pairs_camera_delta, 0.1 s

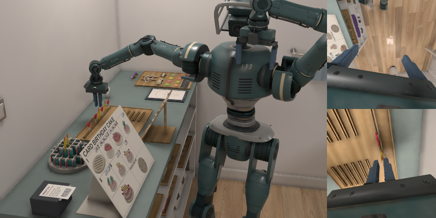R -347 -26 2225, 1 91 42, -97 -8 21, 13. L 317 -159 1446, 1 91 42, 85 21 -48, 110. Base. Camera 1001, -1 -91 -42

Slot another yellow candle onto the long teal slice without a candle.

R: position x=+0 y=+5 z=+2 | L: position x=+0 y=+0 z=+0
